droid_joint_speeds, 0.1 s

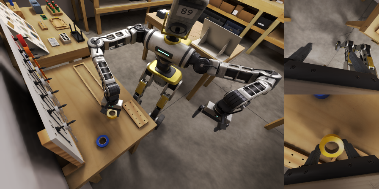R joints 85 23 -99 87 81 -74 -140, 488 -61 49, 10 4 -99, 45 -89 1, 63. L joints 34 106 -25 126 107 -91 28, 286 392 211, 0 0 -100, 0 -100 0, 110. Torso joints 335. Base. Camera 752 215 760, -56 -25 -79, -57 81 16

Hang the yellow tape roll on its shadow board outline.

[0.01, 1.26, -0.02, 1.21, -1.02, 0.55, 0.75, 0.46, -0.01, -0.01, 0.01, 0.00, 0.00, -0.01, 0.01, 0.00, 0.000, 0.000, 0.000, 0.00]
